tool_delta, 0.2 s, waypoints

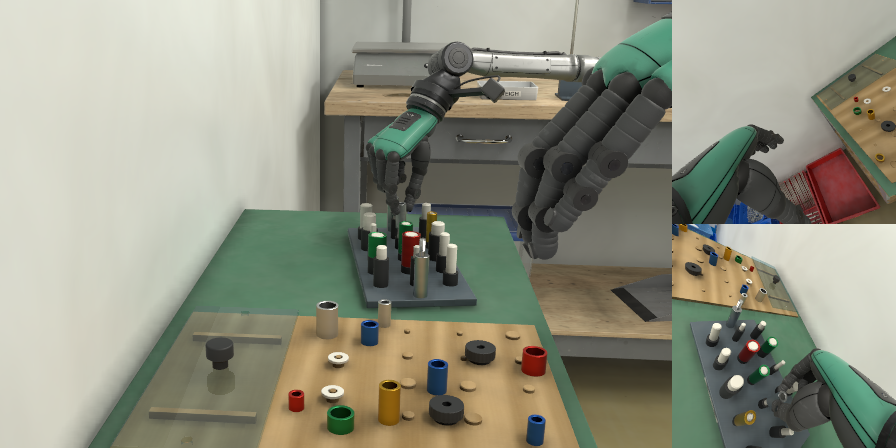R 97 327 1096, 0 100 0, -78 0 -63, 3, tips 15 34 124, 16 59 125, 7 45 63, -10 42 56, -22 42 51. L 168 133 405, 0 100 -1, 100 0 -2, 96, tips 15 12 123, 21 -106 124, 4 -106 125, -13 -107 122, -28 -104 102. Base. Camera 1227, 0 31 95, 100 -1 0

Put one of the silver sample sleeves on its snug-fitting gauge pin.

R501499511500500500497t501514495i502486495m500500500r500500501l500500500 L500500500 B500500500
